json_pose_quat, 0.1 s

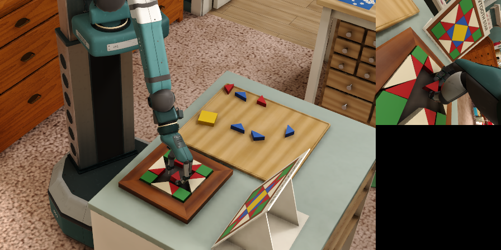R 672 -82 38, 7 -25 -97, 98 19 2, 26, tips 15 26 124, 24 67 126, 6 67 125. Base. Camera 1789 -756 1352, -64 41 -65, 51 86 4
{"arm": {"position": [0.672, -0.082, 0.038], "rotation": [0.108, 0.632, 0.764, -0.076], "gripper": 0.026, "thumb": [0.015, 0.026, 0.124], "index": [0.024, 0.067, 0.126], "middle": [0.006, 0.067, 0.125]}, "base": [0.000, 0.000, 0.000]}

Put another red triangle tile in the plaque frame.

{"arm": {"position": [0.672, -0.082, 0.035], "gripper": 0.034, "thumb": [0.015, 0.021, 0.125], "index": [0.024, 0.072, 0.126], "middle": [0.006, 0.072, 0.125]}, "base": [0.000, 0.000, 0.001]}
